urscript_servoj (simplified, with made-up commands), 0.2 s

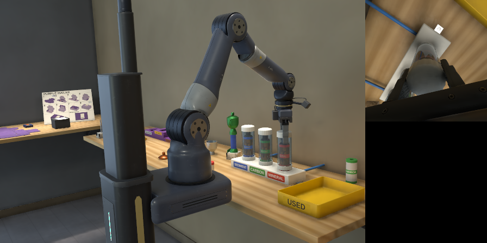R joints -3 37 85 0 58 42, 523 28 165, 0 0 -100, -63 -78 0, 56. Torso joints 526. Base. Camera -588 -1045 503, 51 84 -16, 85 -52 -5
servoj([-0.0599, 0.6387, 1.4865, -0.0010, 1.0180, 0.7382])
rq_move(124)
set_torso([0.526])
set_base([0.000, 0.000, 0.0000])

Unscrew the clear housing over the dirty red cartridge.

servoj([-0.0569, 0.6330, 1.4919, 0.0084, 1.0108, 0.2066])
rq_move(147)
set_base([0.000, 0.000, -0.0003])
